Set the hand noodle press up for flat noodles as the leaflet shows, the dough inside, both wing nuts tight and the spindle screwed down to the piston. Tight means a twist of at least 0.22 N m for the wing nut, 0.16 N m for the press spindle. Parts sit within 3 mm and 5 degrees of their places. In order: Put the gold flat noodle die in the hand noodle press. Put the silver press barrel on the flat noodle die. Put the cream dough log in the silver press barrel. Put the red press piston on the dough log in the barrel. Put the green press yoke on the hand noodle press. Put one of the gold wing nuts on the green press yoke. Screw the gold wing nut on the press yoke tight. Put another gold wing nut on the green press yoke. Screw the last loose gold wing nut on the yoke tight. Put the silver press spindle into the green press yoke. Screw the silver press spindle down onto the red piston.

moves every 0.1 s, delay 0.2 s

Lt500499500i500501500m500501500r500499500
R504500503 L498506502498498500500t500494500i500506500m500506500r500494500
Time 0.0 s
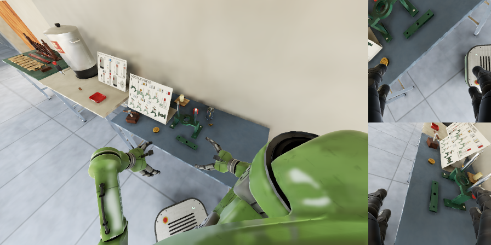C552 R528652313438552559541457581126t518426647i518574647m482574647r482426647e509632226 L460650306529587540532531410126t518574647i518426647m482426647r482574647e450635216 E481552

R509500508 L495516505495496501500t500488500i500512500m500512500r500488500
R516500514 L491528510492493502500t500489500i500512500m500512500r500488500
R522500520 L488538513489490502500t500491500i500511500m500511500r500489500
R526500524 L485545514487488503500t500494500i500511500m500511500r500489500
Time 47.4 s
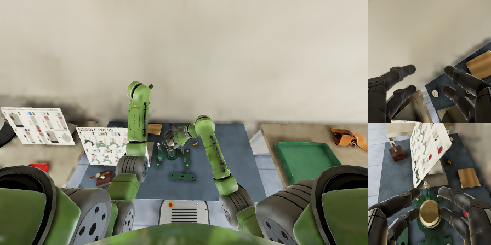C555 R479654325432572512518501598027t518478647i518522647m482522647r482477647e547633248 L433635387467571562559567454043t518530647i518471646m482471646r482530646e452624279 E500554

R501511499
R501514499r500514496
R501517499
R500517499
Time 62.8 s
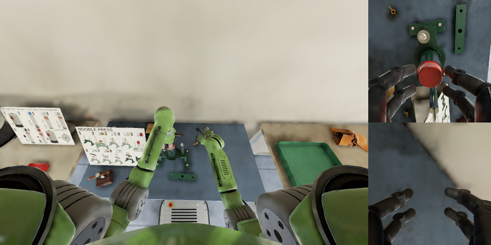C555 R533688352493576565565454561047t518468646i518531646m482532647r482469646e550642235 L481664324500600501481501402042t518529646i518471646m482471646r482529646e455621254 E500554

R479479457485489492500 L462478509506488506500t500495500i500505500m500504500r500496500
R479486455485489492500 L455480511508486507500e495500498
R479494453486490493500 L452481511508485507500t500495500i500505500m500504500r500496500e495504500
R479501452486490494500 L452481511509484507500m500504500r500496500e496506503
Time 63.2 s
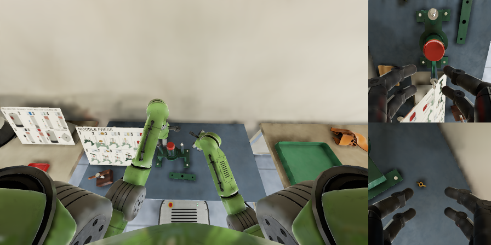C555 R525679335495588548550461577047t518468646i518531646m482532647r482469646e552638233 L471653328494600506493505400038t518527646i518473646m482472646r482528646e454616254 E500554

R479510453486490495500 L452481512510484507500t500496499i500506499m500505499r500495499
R478518457486490496500 L453482512510485507500t500499500i500501500m500501500r500499500
R477527463487490497500 L453483513510485507500t500497499i500505499m500504499r500496499
R475534468488491497500 L453483514511485506500t500501501i500499501m500500501r500500501
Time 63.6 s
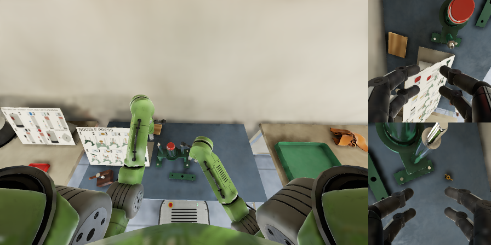C555 R516680316497595530535472589047t518468646i518531646m482532647r482469646e555635231 L451647333483597515514518403027t518522646i518478646m482477646r482523646e453619255 E500554

R475539471488491497500 L453484515511485506500
R476540472488491498500e494509511 L453483515512486505500e497503507
R478539475490492499500 L454483516513486505500
R481536477491493500500 L456483515513486505500i500499500
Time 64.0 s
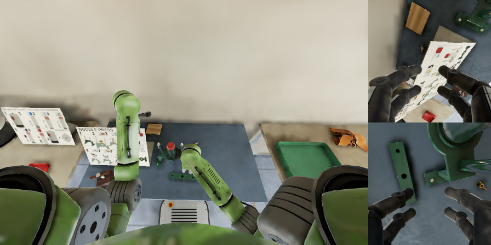C555 R506693302500599514522487597047t518468646i518531646m482532647r482469646e555635233 L431640340471593524532533411026t518521647i518480647m482478646r482521646e450621258 E500554

R487529484494495500500 L458483516513486504500
R493521490496497500500 L460484517514487504500
R497511495 L461484518515487504500
L461484517515488504500
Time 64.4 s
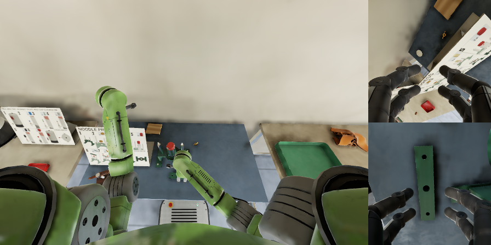C555 R499707293501600501512499599047t518468646i518531646m482532647r482469646e552638237 L413632347461586533546549426027t518522647i518478647m482478647r482522647e447621263 E500554

L462484517515488503500
L464485516514489502500
L470487513512491502500
L478490510510494502500
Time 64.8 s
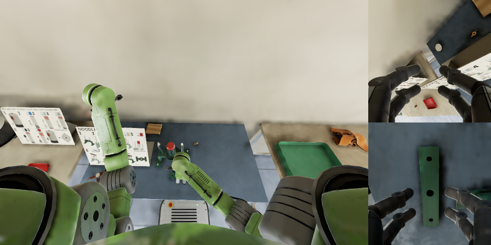C555 R498710292501600500511500599047t518468646i518531646m482532647r482469646e552639238 L396626354452577541556563446028t518522647i518478647m482478647r482522647e443621268 E500554

L489495505
L497497501
L501499499501500501500
L502499499
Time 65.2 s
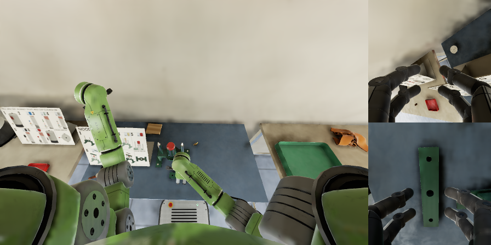C555 R498710292500600500511500599047t518468646i518531646m482532647r482469646e552639237 L386622359447571545560570461028t518522647i518478647m482478647r482522647e441621271 E500554

hold
hold
hold
Le497508508
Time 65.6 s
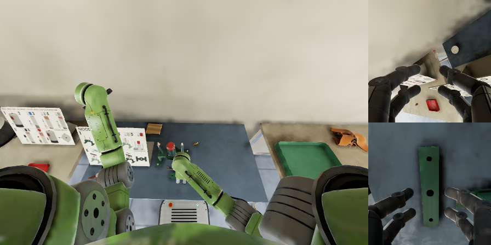C555 R498710292500600500511500599047t518468646i518531646m482532647r482469646e552639238 L386622359446571546559571461028t518522647i518478647m482478647r482522647e441622271 E500554

L501499499e497508508
Re500499500 Le498506506
hold
hold
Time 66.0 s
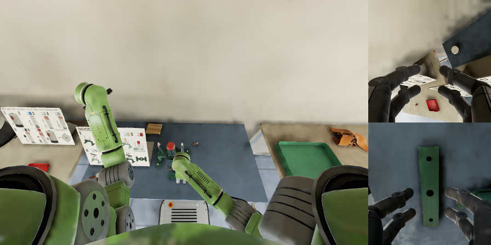C555 R498710292500600500511500599047t518468646i518531646m482532647r482469646e552639238 L386622359446571546559571461028t518522647i518478647m482478647r482522647e440623272 E500554

hold
R501507499
R501514500
R502520500
R501521500501500501500t500502500i500498500m500497500r500503500
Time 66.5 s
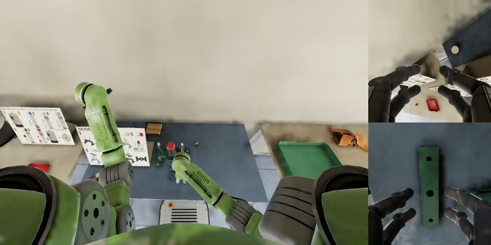C555 R498711292500600500511500599047t518468646i518531646m482532647r482469646e552638238 L386622359446571546559571461028t518522647i518478647m482478647r482522647e440624272 E500554

R501518499t500504500i500496500m500495500r500505500
R500511499501499501500t500504500i500496500m500495500 L501499499
R501505499t500504500i500496500m500494500r500505500
R501502499t500504500i500496500m500494500r500505500
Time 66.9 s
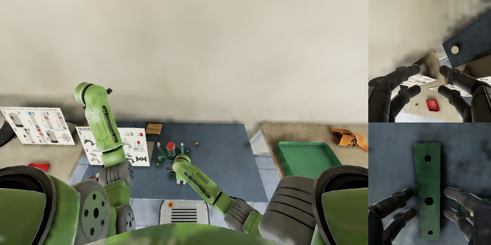C555 R498719292500600500511500599044t518470646i518530646m482530647r482471646e551640238 L386622359446571546559571461028t518522647i518478647m482478647r482522647e440624272 E500554

Rt500504500i500496500m500495500r500505500
Rt500504500i500496500m500495500r500499500
Rt500499500i500496500m500499500r500499500
Rt500505498i500492498m500490497r500509497
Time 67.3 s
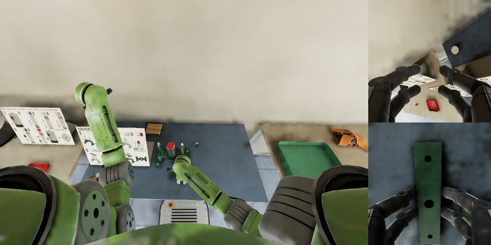C555 R498721292500600501510499599035t518474646i518525646m482524647r482475647e551640238 L386622360446570546559571461028t518522647i518478647m482478647r482522647e440624272 E500554

Rt500517495i500478492m500476491r500526491
Rt500527489i500466483m500463482r500539482
R501499499t500528488i500463481m500461480r500540480
R501492499
R500482500m500461479
R497468502
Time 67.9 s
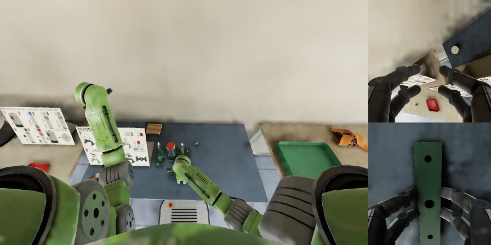C555 R498721292500600501510500599029t518477646i518523646m482522646r482477646e551640238 L386622360446571546559571461028t518522647i518478647m482478647r482522647e440624272 E500554

R495456504500500500500
R493447506
R491443509e491489509
R490441510500499500500e488489512
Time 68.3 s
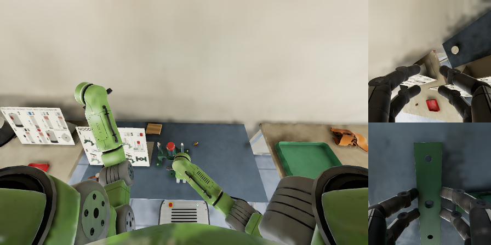C555 R498710292500600500510500599029t518477646i518523646m482522646r482477646e551638238 L386622359446571546559571461028t518522647i518478647m482478647r482522647e440624272 E500554

R490441511
R490441511
R490443513499499499500
R488445518499498499500
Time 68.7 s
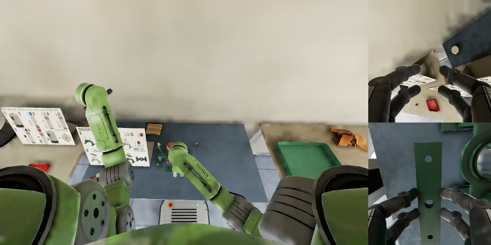C555 R494688297499600501509499600029t518477646i518523646m482522646r482477646e548634241 L386623360446570546559571461028t518522647i518478647m482478647r482522647e440624272 E500554

R487449526500498500500
R486456534500497500500 L501499499
R485464540500497500500
R484475540
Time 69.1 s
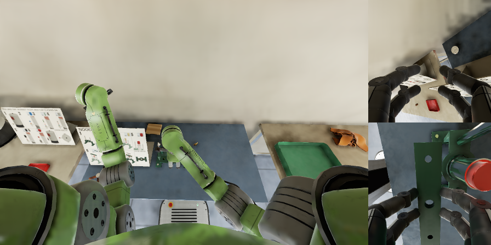C555 R489667304500600500507500600029t518477646i518523646m482522646r482477646e540624250 L386623359446570546559571461028t518522647i518478647m482478647r482522647e440624272 E500554

R486484536500499500500e479480530 Le500501500
R490494525e486489521
R495500514e493497512
R499503504e498502503
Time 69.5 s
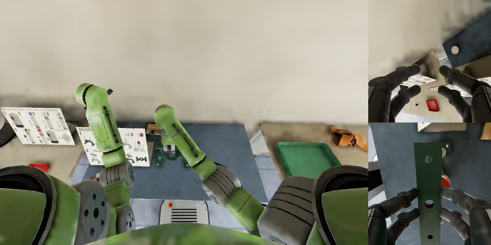C555 R483657320501600499504501600029t518477646i518523646m482522646r482477646e530615263 L386623359446571546559571461028t518522647i518478647m482478647r482522647e441625271 E500554

hold
hold
hold
hold
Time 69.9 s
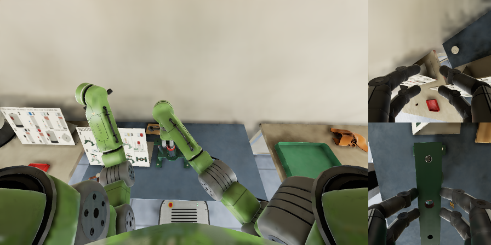C555 R482657324501600499504501600029t518477646i518523646m482522646r482477646e528614266 L386623359446570546559571461028t518522647i518478647m482478647r482522647e441625272 E500554

hold
hold
R502498499
hold
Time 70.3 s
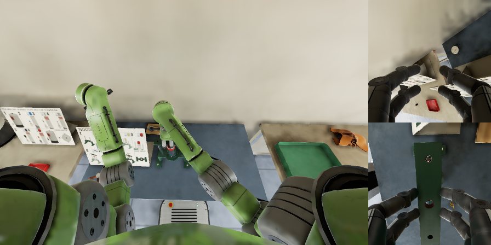C555 R482657324500600499504501600029t518477646i518523646m482522646r482477646e528614266 L386623359446571546559571461028t518522647i518478647m482478647r482522647e440625272 E500554

hold
hold
hold
R500499498501499500500
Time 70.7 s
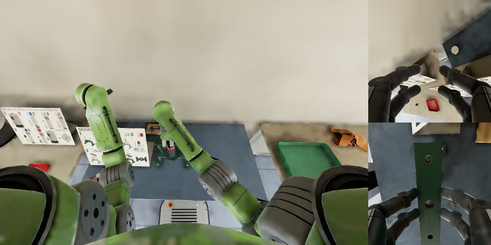C555 R482657324500600499504501600029t518477646i518523646m482522646r482477646e528614266 L386623359446571546559571461028t518522647i518478647m482478647r482522647e440625272 E500554

R500501498
R500502498
R501503498501500501500
R501503499
R502504499
